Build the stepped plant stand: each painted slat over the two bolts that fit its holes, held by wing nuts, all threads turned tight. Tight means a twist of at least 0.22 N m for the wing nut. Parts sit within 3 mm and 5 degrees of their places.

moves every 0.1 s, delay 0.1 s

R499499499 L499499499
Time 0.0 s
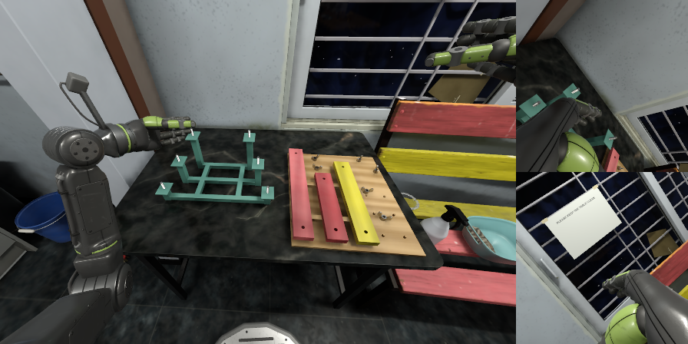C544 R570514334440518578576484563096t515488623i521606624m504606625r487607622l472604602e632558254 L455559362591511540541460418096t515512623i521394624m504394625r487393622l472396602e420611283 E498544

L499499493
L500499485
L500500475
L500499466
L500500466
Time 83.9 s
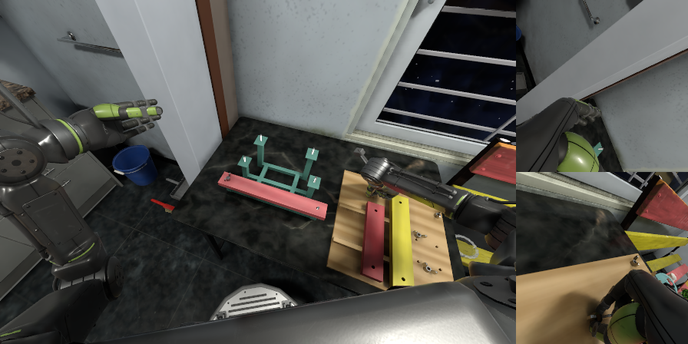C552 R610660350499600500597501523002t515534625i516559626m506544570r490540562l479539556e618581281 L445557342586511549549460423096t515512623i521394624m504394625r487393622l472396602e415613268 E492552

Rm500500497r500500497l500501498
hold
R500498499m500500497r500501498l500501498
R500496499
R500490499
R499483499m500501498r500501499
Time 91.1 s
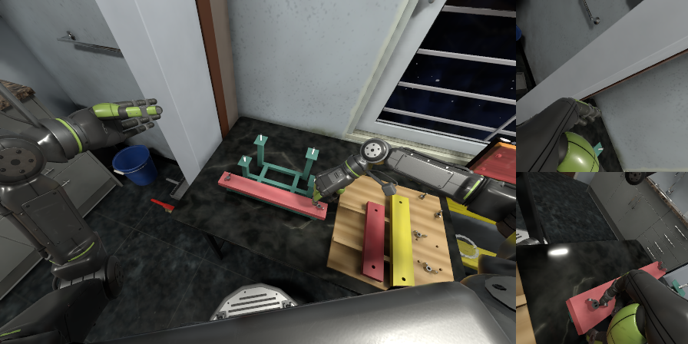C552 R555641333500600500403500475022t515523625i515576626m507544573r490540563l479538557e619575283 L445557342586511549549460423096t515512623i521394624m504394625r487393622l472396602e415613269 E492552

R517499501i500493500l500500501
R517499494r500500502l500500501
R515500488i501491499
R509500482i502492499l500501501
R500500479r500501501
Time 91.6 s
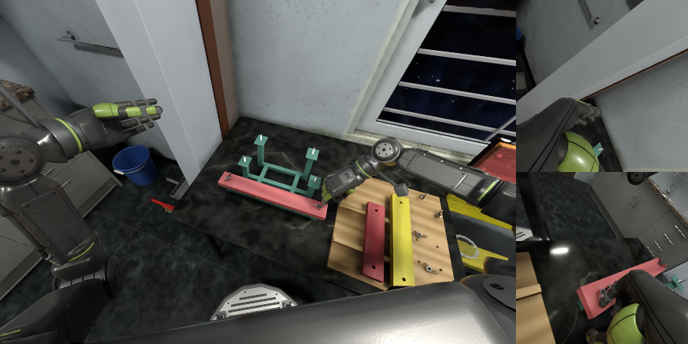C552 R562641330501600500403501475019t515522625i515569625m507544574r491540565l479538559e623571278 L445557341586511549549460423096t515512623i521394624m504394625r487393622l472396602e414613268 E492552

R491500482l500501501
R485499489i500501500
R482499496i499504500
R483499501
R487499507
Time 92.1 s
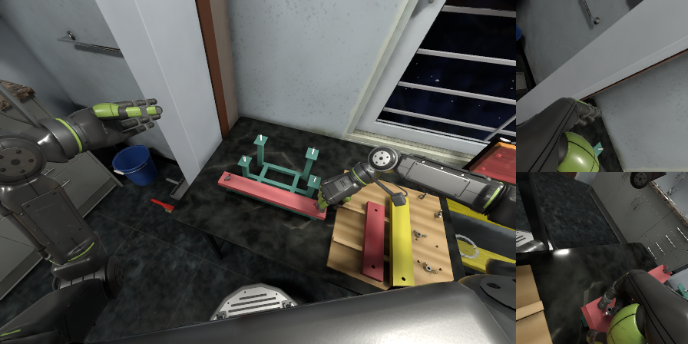C552 R556641325501600500403501475019t515522625i515569625m507544574r491540566l479539560e622572279 L445557342586511549549460423096t515512623i521394624m504394625r487393622l472396602e414613269 E492552

R490499510
R496499512
R500499513
R506499512i500500501
R510499511
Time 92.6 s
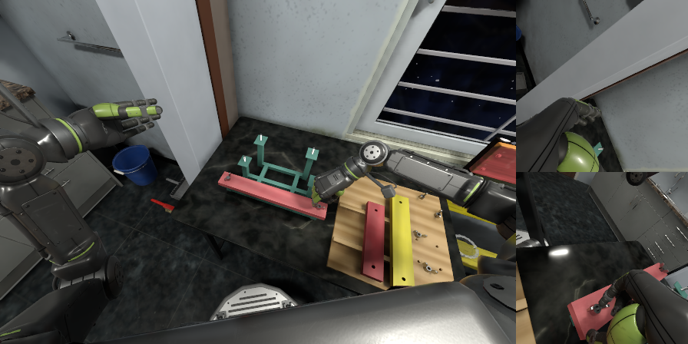C552 R554641332501600500403500475022t515522625i515574626m507544574r491540566l479539560e619575283 L445557342586511549549460423096t515512623i521394624m504394625r487393622l472396602e415613269 E492552

R514499507i500497500
R517499502i500494499
R518499495i500493499
R516499488i501492499
R509500482i501493499
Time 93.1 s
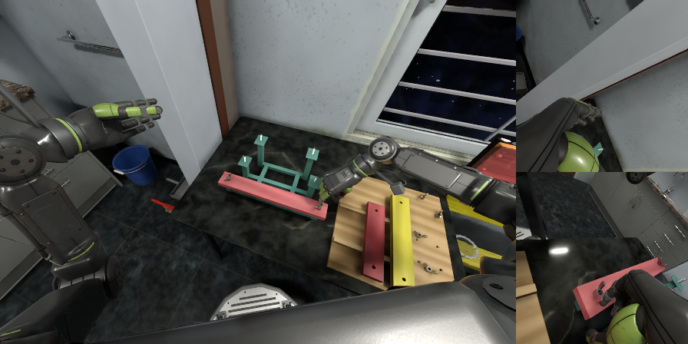C552 R561641331500600500403500475021t515522625i514573626m507544574r491540566l479539560e622573280 L445557341586511549549460423096t515512623i521394624m504394625r487393622l472396602e414613268 E492552

R501500479i501494499
R492500481i501497499
R485500487i501500500
R482499495i500503501
R482499502i499505501e494505510
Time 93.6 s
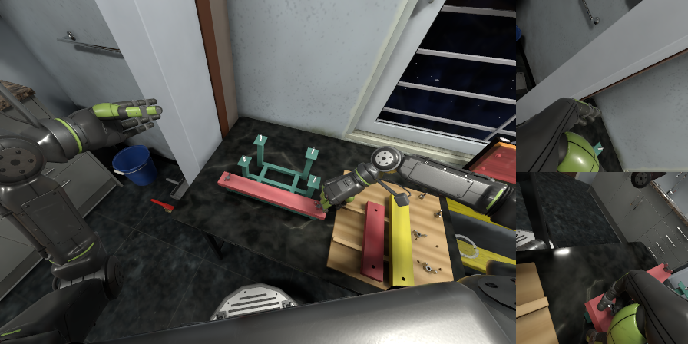C552 R557641325501600500403501475018t515522625i516567625m507544574r491540566l479539560e623572278 L445557342586511549549460423096t515512623i521394624m504394625r487393622l472396602e414613269 E492552

R486499508i499504501e493504512
R490499511i499503500
R496499512
R501499512i500501500
R506499511
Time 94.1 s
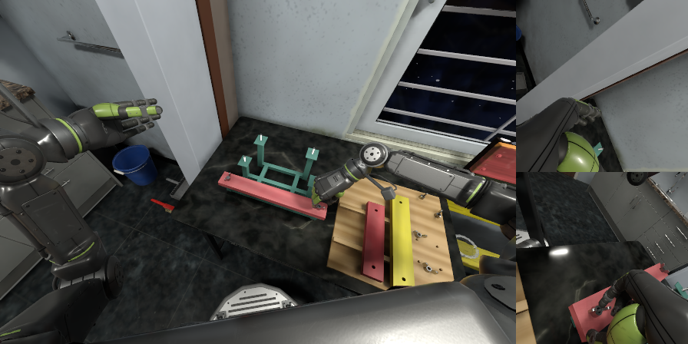C552 R553642330501600500403501475021t515522625i515573625m507544574r491540566l479539560e619575283 L445557342586511549549460423096t515512623i521394624m504394625r487393622l472396602e414613269 E492552

R510499510
R514499507i500496500
R517499502i500494499
R518499495i500493499
R516500487i501492499
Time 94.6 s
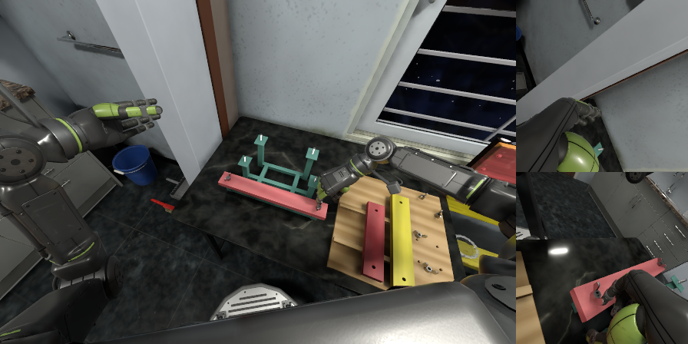C552 R560642333500600500403500475022t515522625i514575626m507544574r491540566l479539560e621573281 L445557342586511549549460423096t515512623i521394624m504394625r487393622l472396602e415613268 E492552

R509500481i501493499
R501499479i501494499
R492500481
R485501487
R482500495i500503501
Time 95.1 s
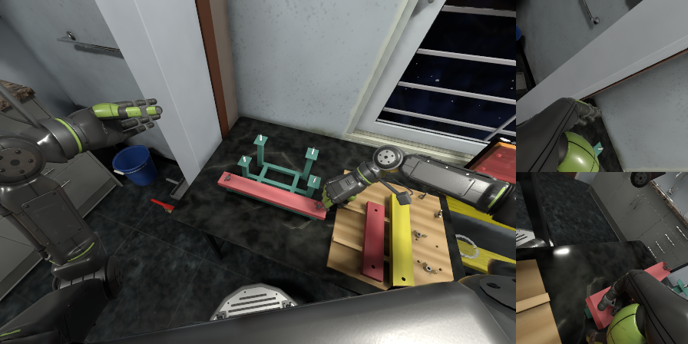C552 R559642325501600500403501475016t515522625i516563624m507544574r491540566l479539560e623571277 L445557342586511549549460423096t515512623i521394624m504394625r487393622l472396602e414613269 E492552

R481499502i499506502
R484499509i499510502
R488499515i498511502
R495499518i498507501
R500499516i498503500
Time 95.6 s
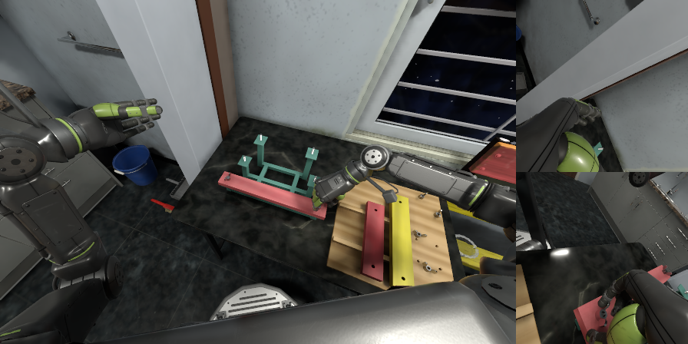C552 R553642329501600500403501475021t515522625i516573626m507544574r491540566l479539560e620575282 L445557342586511549549460423096t515512623i521394624m504394625r487393622l472396602e415613269 E492552

R506499513
R511498510i498499499
R514498506i499497499
R516498502i499494499
R517499496i500492499
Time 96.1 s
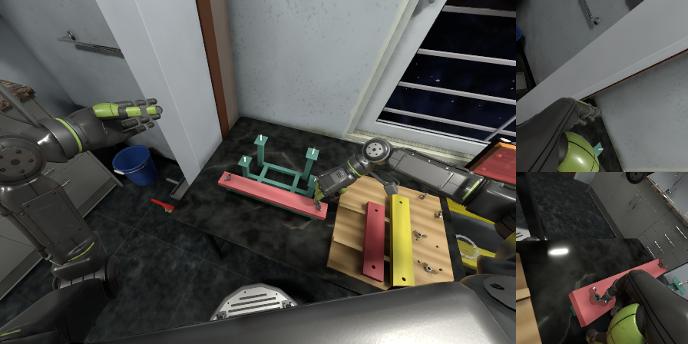C552 R558642333500600500403500475024t515522625i513579626m507544574r491540566l479539560e620575282 L445557342586511549549460423096t515512623i521394624m504394625r487393622l472396602e415613269 E492552

R516499489i501490499
R510499482i501490499
R502500479i501491500
R492500481i501495500
R486501487
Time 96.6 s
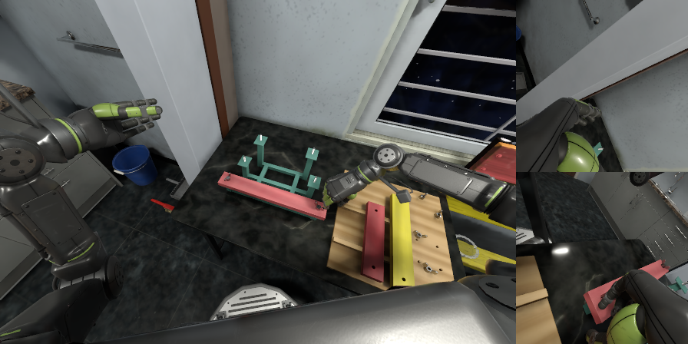C552 R561642326500600500403500475018t515522625i515566625m507544574r491540566l479539560e623571277 L445557341586511549549460423096t515512623i521394624m504394625r487393622l472396602e414613269 E492552

R483500495i500502500
R482500501i500505501
R485500507i500506501
R489499510i499507501
R494499507i499507501e495502508
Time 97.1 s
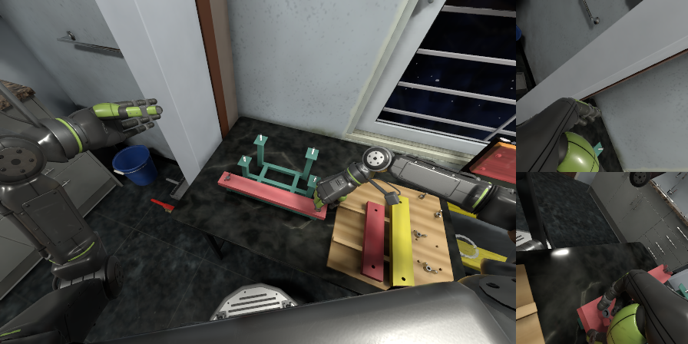C552 R553642327501600500403500475019t515522625i516568625m507544574r491540566l479539560e620575281 L445557342586511549549460423096t515512623i521394624m504394625r487393622l472396602e414613269 E492552

Re498498505
R499498501i499505500
hold
R499498502i499503500
R500497507i498502500
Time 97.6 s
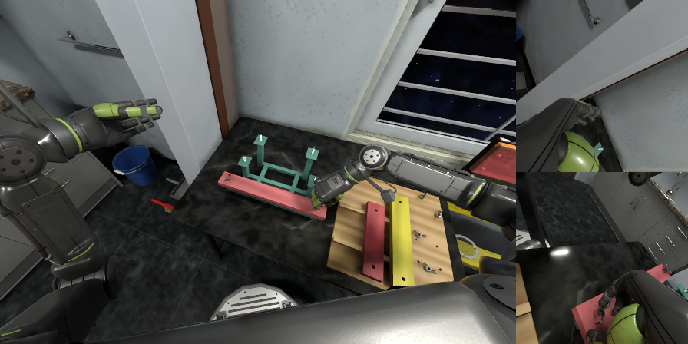C552 R553643328501600500403501475021t515522625i516573625m507544574r491540566l479539560e620574282 L445557342586511549549460423096t515512623i521394624m504394625r487393622l472396602e414613269 E492552

R500495513501500501500
R504496514i498500500
R510498511i499498500
R514499506i500496500
R516499501i500495500
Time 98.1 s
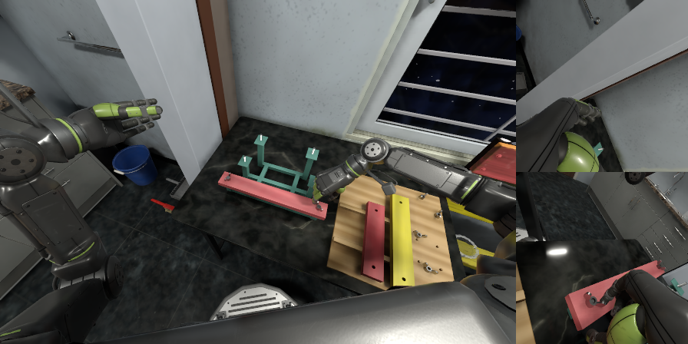C552 R555642333500600500403500474023t515522625i514577626m507544574r491540566l479539560e619575283 L445557342586511549549460423096t515512623i521394624m504394625r487393622l472396602e415613269 E492552

R517499494i501493499
R515499488i501492499
R508499483i502491499
R500500479i502493499
R491500481
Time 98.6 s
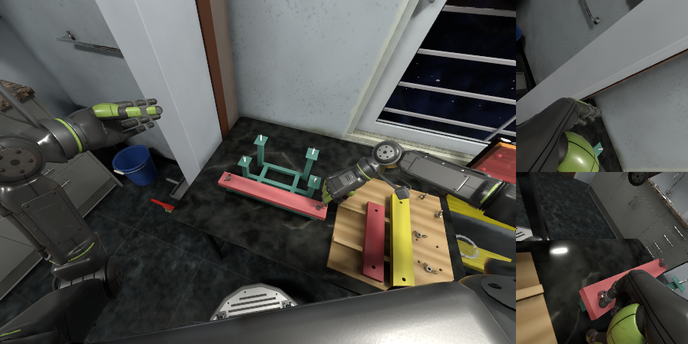C552 R561642328500600501403500475019t515522625i515568625m507544574r491540566l479539560e623571278 L445557341586511549549460423096t515512623i521394624m504394625r487393622l472396602e414613268 E492552

R485500486
R482500494i500503501
R482500501i499505501
R485499507i499506501
R489499510i499507501
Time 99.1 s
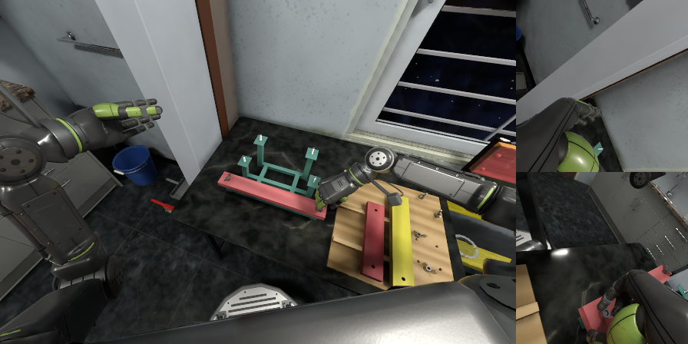C552 R554642327500600500403500475018t515522625i516566624m507544574r491540566l479539560e621574280 L445557342586511549549460423096t515512623i521394624m504394625r487393622l472396602e414613269 E492552

R493499508i499507501
R497498504i499507501
Ri499505501
hold
Rt500507500i499496500
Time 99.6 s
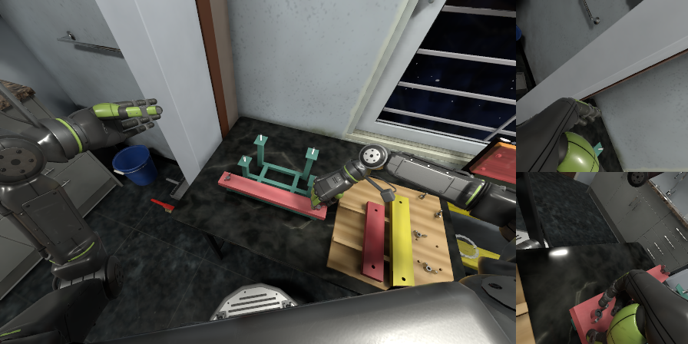C552 R552642328500600500403500474021t515522625i515574626m507544574r491540566l479539560e620575282 L445557342586511549549460423096t515512623i521394624m504394625r487393622l472396602e414613269 E492552

Rt500513500i500487500
R499499500500501500500i500486500
R499500500500502500500t500503499i500494498
R499500500500503500500t500508498i501488497m500500499r500500499l500500499
R499501499500505500500t501512496i502484495m500500497r500500497l500500497
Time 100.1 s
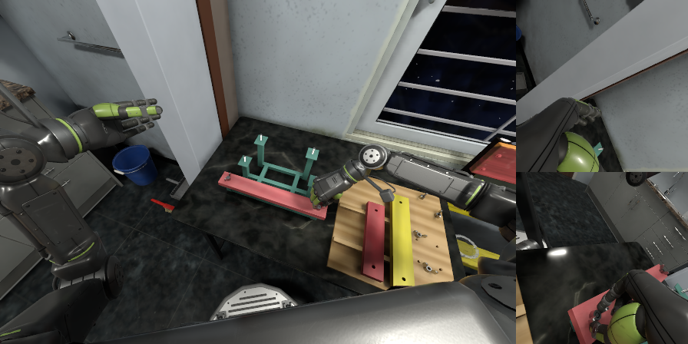C552 R552642328500600500403500477006t515534624i515565626m507544574r491540566l479539559e620575282 L445557342586511549549460423096t515512623i521394624m504394625r487393622l472396602e415613269 E492552

R499500499500507500500t501515496i502482495l501500497
R499500499500511500500m500500497r499500497
R499501498500516500500m500500497r499500497l501501498
R500502498500522500500i502489496m500500497l500500498
R500502499500527500500i502489496m500500497r500500497l500500498
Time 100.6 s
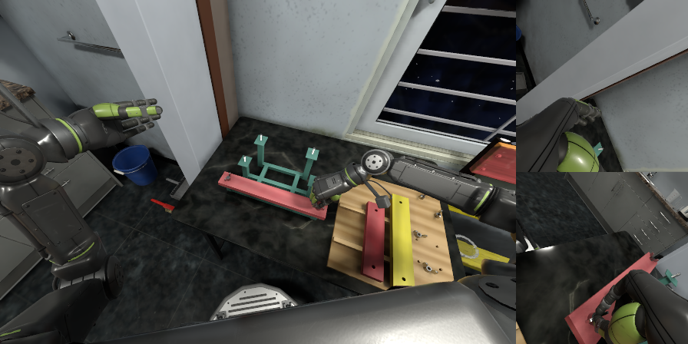C552 R551642329499600500400499501000t514542622i516556624m507544569r490540561l479540555e623573278 L445557342586511549549460423096t515512623i521394624m504394625r487393622l472396602e415613269 E492552

R500502499500531500500m500500497r500501497l500500498
R501503499500533500500i501491497m500500497l500501498
R501503498500534500500t502508497m500500497r500501497l500501498
R500502498499534500500e505501487
R500503498499534501500m500501498r500501498l500501498e501512486
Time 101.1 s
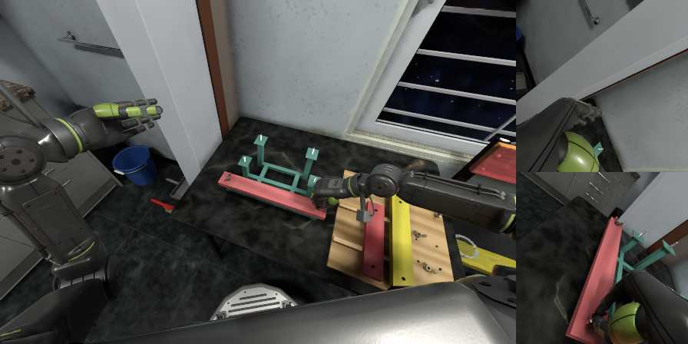C552 R551642329500600500418500557000t513541623i516555624m507544565r490541557l478541552e626569271 L445557342586511549549460423096t515512623i521394624m504394625r487393622l472396602e415613269 E492552

R499503498500537501500t503507497i501493497m500501498e498524483
R500503498500540500500t504506498i501494498r500501499l500501499
R500502498500542500500r500501499e488538489
R500502499500543500500t506507498i501494498
R500502499500544500500
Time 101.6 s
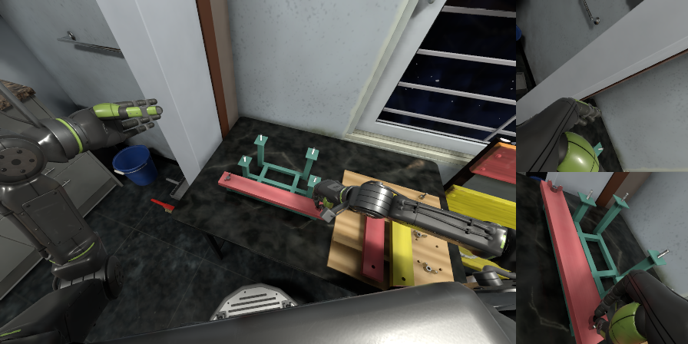C552 R550642329500600500468500595000t509541622i517554624m507545563r490543556l478542551e624581266 L445557342586511549549460423096t515512623i521394624m504394625r487393622l472396602e415613269 E492552

R500502498500544500500
R500502498500540500500
R500502498499534500500t510505500i500497499
R500502498499527500500t511504500
R500502497500521500500t511502500i499499499e479517506
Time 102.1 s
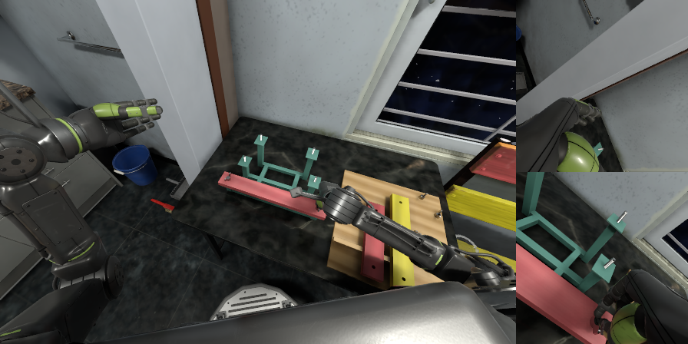C552 R550642329499600500540500592000t504543621i518552623m507545563r490543556l478542551e605607266 L445557342586511549549460423096t515512623i521394624m504394625r487393622l472396602e415613269 E492552

R500502497500512499500t512500501i499501500
R501502497499505499500t512498502i498502501m500500501
Rt513499502i499502501r500500501l501500501
Ri499501500
R501502496500503500500t513498502i499503500
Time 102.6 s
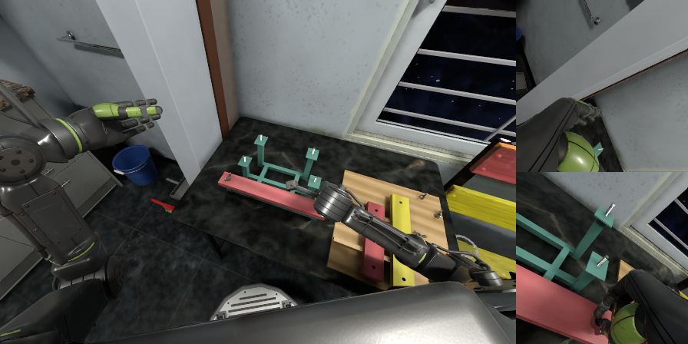C552 R550642329500600501548500588000t503543621i518552623m507545563r490543557l478542552e603608268 L445557342586511549549460423096t515512623i521394624m504394625r487393622l472396602e415613269 E492552

R501502496500512500500t513497502i498504501m500499502r500500501l500499501
R501502496499521500500t513498502i498503501
R500502496499518499500t513500501i499499500
R500502496t513502501i499498499m500500499r500500499
Rt514501501l500501499
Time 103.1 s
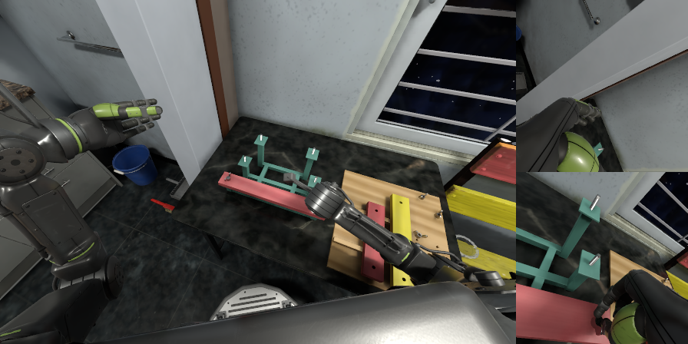C552 R550642329500600501565499576000t501544620i518552623m507544565r490543558l478541552e596613269 L445557341586511549549460423096t515512623i521394624m504394625r487393622l472396602e415613268 E492552

R501502495499502500500i499499500m500501498
Rt514500502i499500500
R500499499500500500500i499499500r499501499
hold
hold
hold
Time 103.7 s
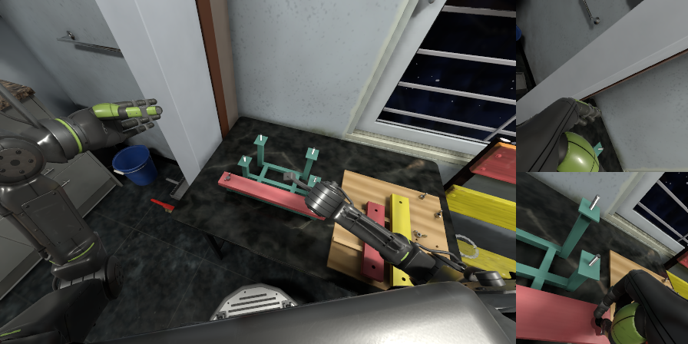C552 R550642330499600501565500576000t501544620i518552623m507545563r489543556l478542551e596613269 L445557342586511549549460423096t515512623i521394624m504394625r487393622l472396602e415613269 E492552

R500499499500500500500
hold
hold
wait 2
R500500497499491499500t511500501i499502500
R500501496499478498500t511493503i498508502m500499504r500499502l500500501
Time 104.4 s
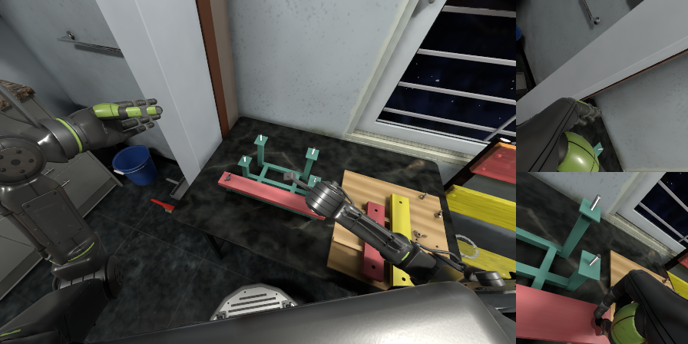C552 R550642329499600500560501580000t502543620i518552623m507545563r489543556l478542551e598612269 L445557342586511549549460423096t515512623i521394624m504394625r487393622l472396602e415613269 E492552

R500499496500472499500t511484504i497515502m499499508r500499505l500499505
R500494497500473500500t509482503i498516502m499499509r500498506l501498505
R500487497500477500500t509479503i497518502
R499482496500482500500t511478503i498514501m500499504r500500502
R498481497500490500500t511481503i499506501m500500502r500500502l500500502
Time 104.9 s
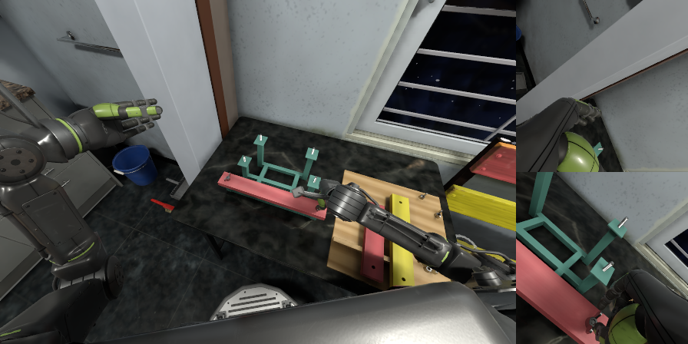C552 R550638328500600499519501598018t513525623i515571625m506544573r490541562l478540556e611600266 L445557342586511549549460423096t515512623i521394624m504394625r487393622l472396602e414613269 E492552

R499484499t504496501i500499500
R499491500t498504500i500496500r500500502
Rr500500502l501500501
Rt498505500
Rt499502500r500499501
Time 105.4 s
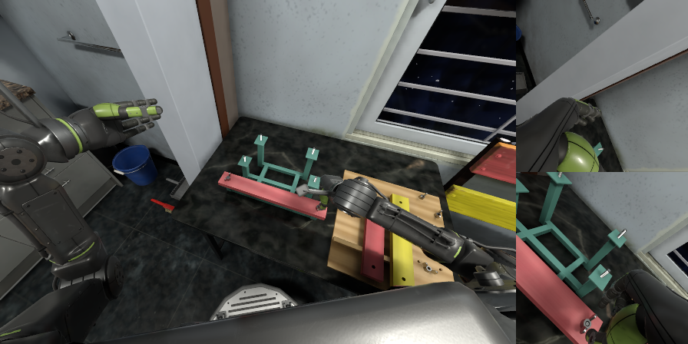C552 R550634329501600499517501599019t516523624i515570625m506544574r490541565l478540559e612599268 L445557342586511549549460423096t515512623i521394624m504394625r487393622l472396602e415613269 E492552

Rl500499501
Rr500499501
Rt500499500i500501500m500500501
Rt500491502i501510502m500501511
Rt500479502i501522502m499513534l501500500
Rt500470499i504529499m499543547
Rt500472497i504523497m499553538
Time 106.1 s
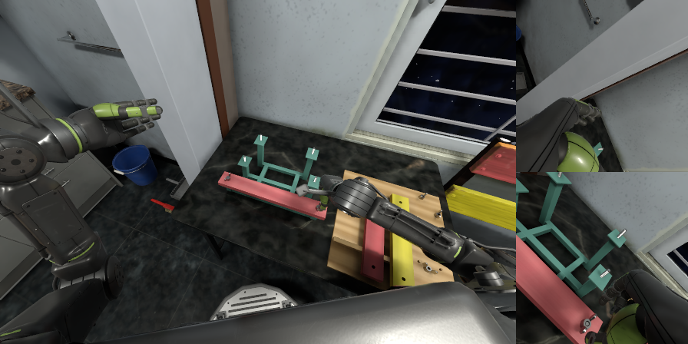C552 R550634329501600499517501599041t515511626i516586628m505548598r490540566l478539560e612599268 L445557342586511549549460423096t515512623i521394624m504394625r487393622l472396602e415613269 E492552

Ri504515497m501548518
Ri505507498m501527502
Rm501512499
Ri503501500m501505499
hold
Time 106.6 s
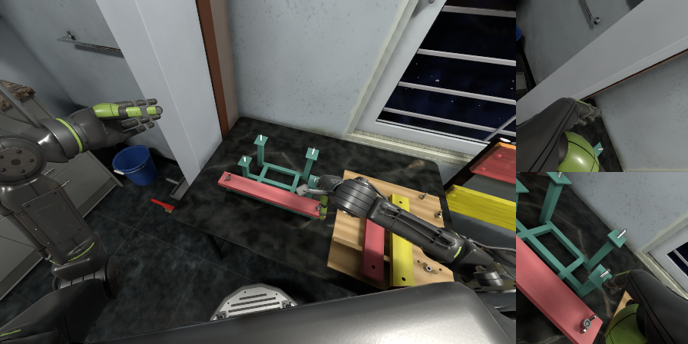C552 R550634329501600499517501599096t515488623i523606624m506605625r490540566l479539560e612599268 L445557342586511549549460423096t515512623i521394624m504394625r487393622l472396602e415613269 E492552

hold
hold
Re499503498
Re491514491
R499498499e483524484
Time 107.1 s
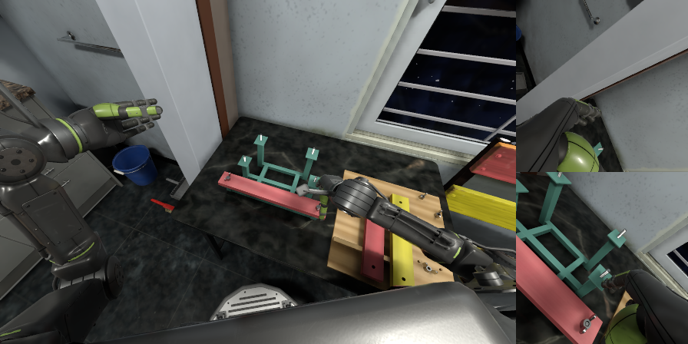C552 R550634329500600499517501599096t515488623i524606624m506606625r490540566l479539560e610601266 L445557342586511549549460423096t515512623i521394624m504394625r487393622l472396602e414613269 E492552

Re477528481
R500499499e475529480
Re472528481
Re469526482
Re466524483
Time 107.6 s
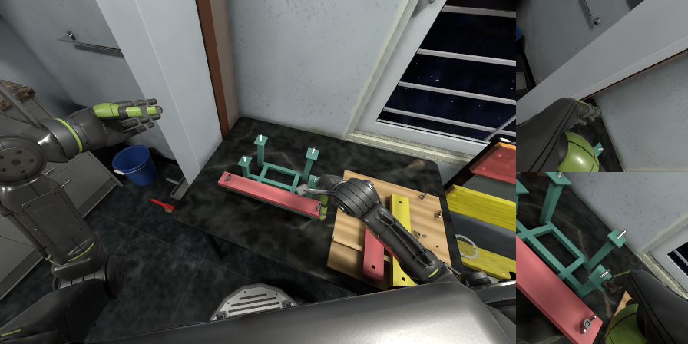C552 R550634329500600499517501599096t515488623i524606624m506606625r490540566l479539560e596616256 L445557342586511549549460423096t515512623i521394624m504394625r487393622l472396602e415613269 E492552

Re467521485
hold
Re492504496
hold
hold
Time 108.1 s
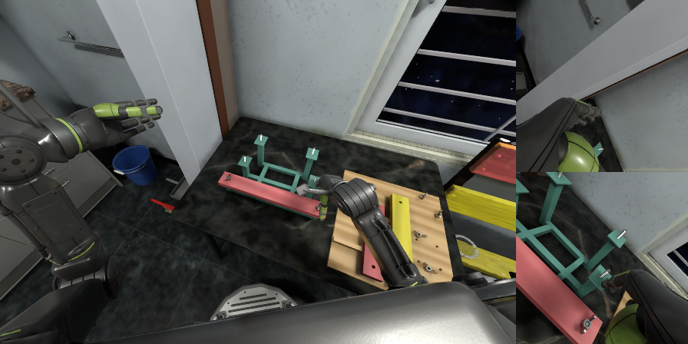C552 R550634329500600499517501599096t515488623i524606624m506606625r490540566l479539560e587622252 L445557342586511549549460423096t515512623i521394624m504394625r487393622l472396602e415613269 E492552

hold
R509498496500495498500t500513501i500492501m500491500
R519497492500489495500t500516501i500488501m500488500
R530497488500483491500t500515501i500487501m500488500
R537497486500480489500t500505500i500489500m500489500
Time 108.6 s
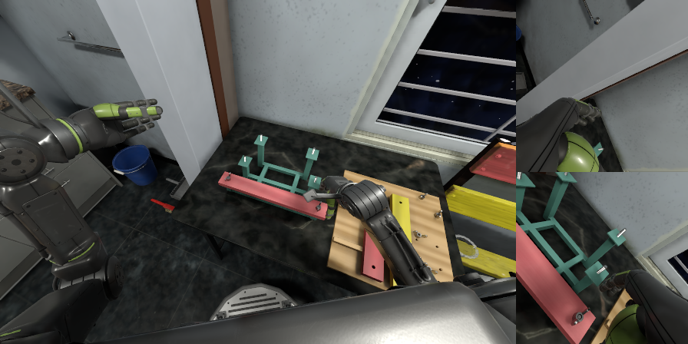C552 R558633326508600500502500600077t515502624i524594626m506595625r490540566l479539560e597616248 L445557342586511549549460423096t515512623i521394624m504394625r487393622l472396602e415613269 E492552

R540497485501477489500t500504500i500496500m500495500
R541497484502476488500t500502500i500496500m500495500
R541498483503476488500t500506500i500501500m500499500r500500499
R540500483505476489500t500501500r501500500
R541501483506476489500i500499500m500499500e514456452
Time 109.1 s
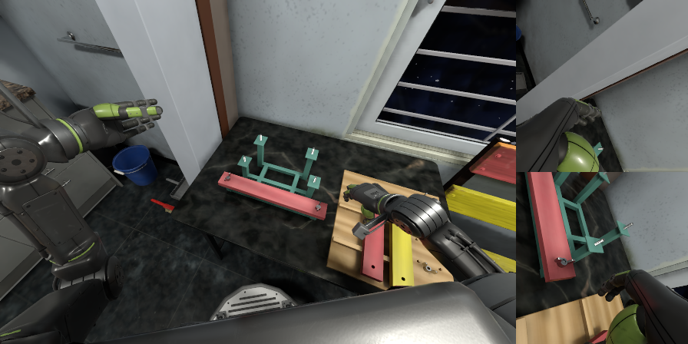C552 R580633319526596512459500591066t515508624i524589626m506589625r490540566l479539560e618591228 L445557342586511549549460423096t515512623i521394624m504394625r487393622l472396602e414613269 E492552

R542502483506476489500e501467453
R541503483507477490500e493475457
R540504484508478491500t500499500r499500500e493476464
R537506486508480492500e494480474
R534507488507483493500e492491481
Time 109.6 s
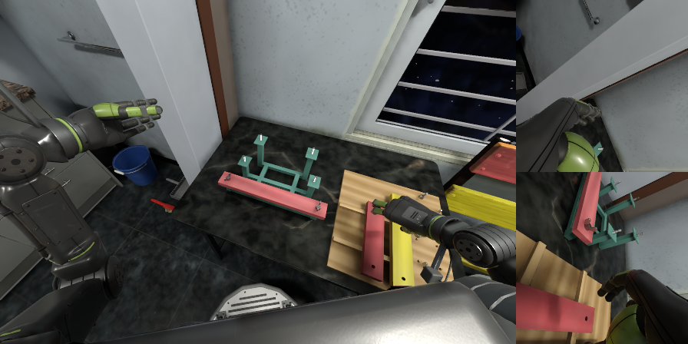C552 R602634311531588537426499567066t515506624i524588626m506588625r490540566l479539560e617576207 L445557342586511549549460423096t515512623i521394624m504394625r487393622l472396602e414613269 E492552

R531508489507484493500e487505485
R531513488507483494500e480524488
R531518488507483495500e474540494
R523521491506486497500e475541501
R512520495504491498500e483528505
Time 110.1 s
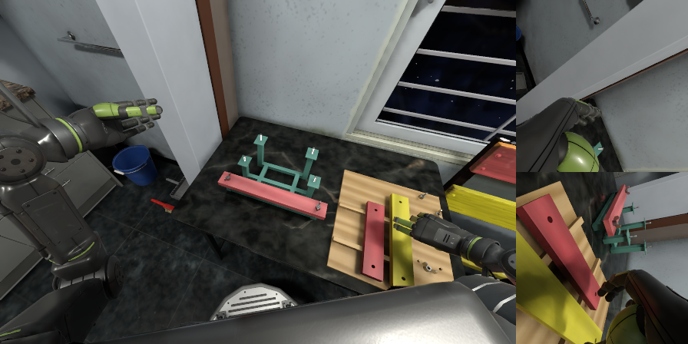C552 R618642306525579556410498543066t515506624i524588626m506588625r490540566l479539560e606589203 L445557342586511549549460423096t515512623i521394624m504394625r487393622l472396602e414613269 E492552

R504514498
R500506500500499499500
hold
hold
R497509500
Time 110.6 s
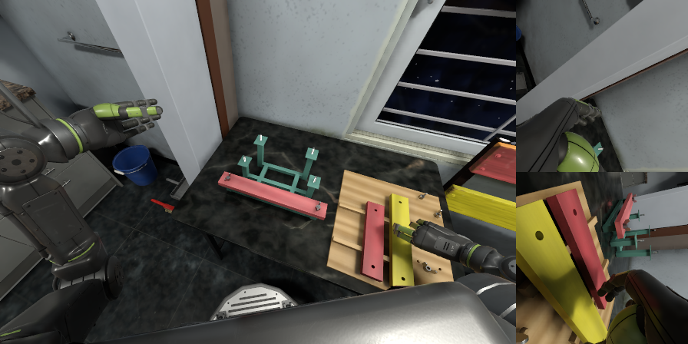C552 R619646306524578558408499540066t515506624i524588626m506588625r490540566l479539560e604593204 L445557342586511549549460423096t515512623i521394624m504394625r487393622l472396602e414613269 E492552

R496519501500499500500
R496523501
R498521501
R499513500
hold
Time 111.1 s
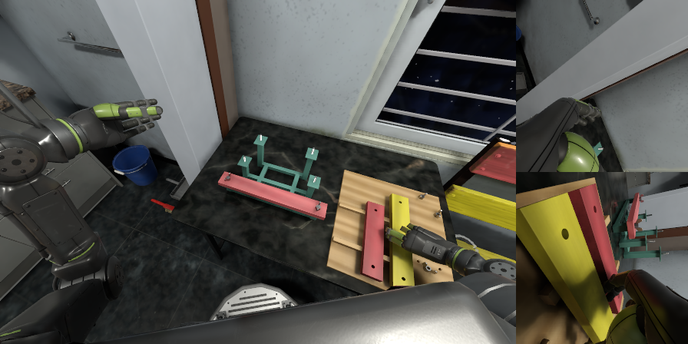C552 R618656306523578558408499539067t515506624i524588626m506588625r490540566l479539560e602598206 L445557342586511549549460423096t515512623i521394624m504394625r487393622l472396602e414613269 E492552

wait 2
Rt500505500i500496500m500495500
hold
Rt500505500i500496500m500500501
Rt500504500i500496500m500502500
Rt500504500i500496500
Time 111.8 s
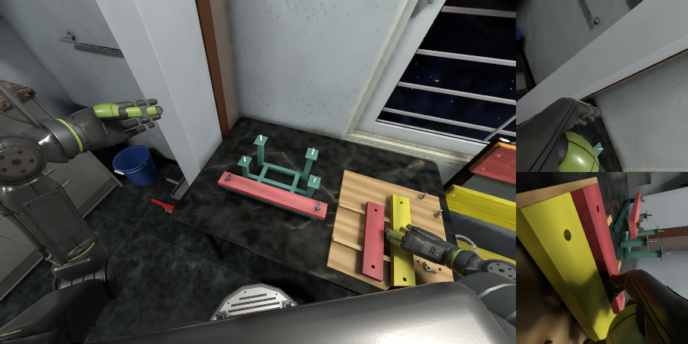C552 R618657306524578558408499539059t515511624i524584626m506586626r490540566l479539560e602598206 L445557342586511549549460423096t515512623i521394624m504394625r487393622l472396602e414613269 E492552

Rt500504500i500501500
Rt500504500
Rt500506500i500496500m500496500
Rt501522496i499487499m500488498r500500497l500501498
Rt503536490i498479497m499481496l501500497
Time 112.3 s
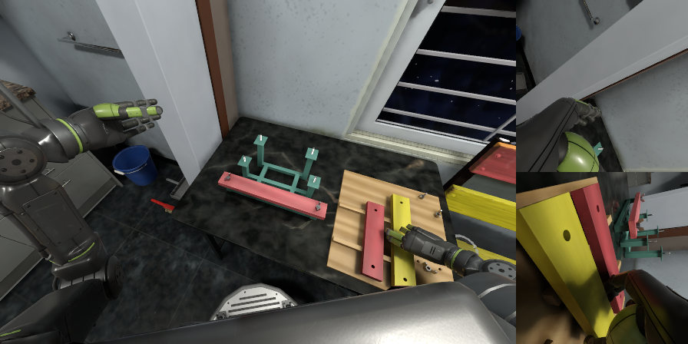C552 R618657306524578558408499539054t515516625i524583626m506585625r490540566l479539560e601598206 L445557342586511549549460423096t515512623i521394624m504394625r487393622l472396602e414613269 E492552

Rt504540487i498477496m499482496r500500497l501500497
Rt504541486i498475495m499480495r500500497l501500497
Rr500500497
Rr500500497l500500498
Rt504541485i498475495m500480495r500501497l500500498
R499498500
R499495500r500501497l500501498
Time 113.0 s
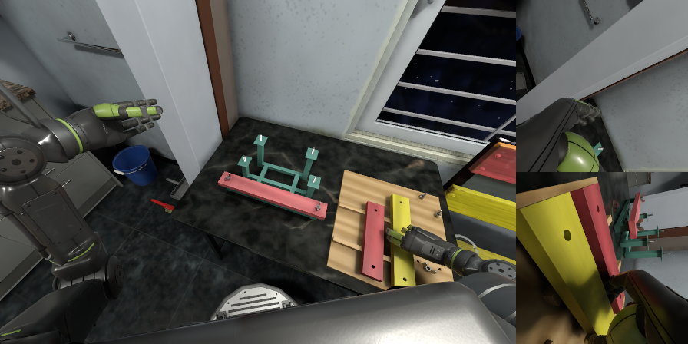C552 R618657306524578558408499539049t515518624i523582626m506583625r490540559l479539554e602598206 L445557342586511549549460423096t515512623i521394624m504394625r487393622l472396602e414613269 E492552

R499490500
R499484500
R494475498501498499500r500501499l500501499
R486466494501494499500e500490489
R474463493500489500500e493501492
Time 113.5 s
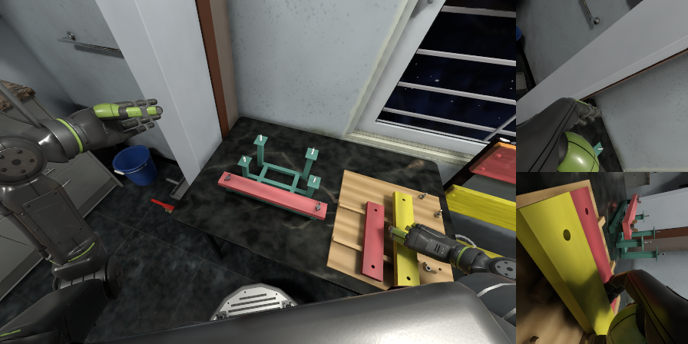C552 R616648306523577559407499537049t515518624i524582626m506583625r490541557l478541552e602594203 L445557342586511549549460423096t515512623i521394624m504394625r487393622l472396602e414613269 E492552

R463465497500485500500r500501499l500501499e493507499
R457469504500482500500
R454473509500479500500
R453477513500478500500
R453480516500478500500
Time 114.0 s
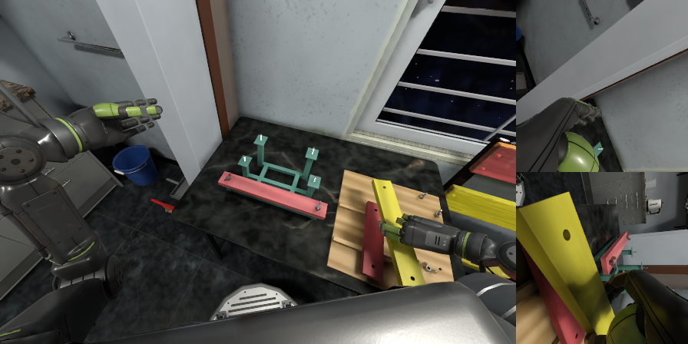C552 R595632307504578563400500506049t515518624i524582626m506583625r490542556l478542551e606594208 L445557342586511549549460423096t515512623i521394624m504394625r487393622l472396602e414613269 E492552

R454482518500478500500
R453483521500478500500
R453484523500478500500
R454485525500478501500
R458488525500480501500
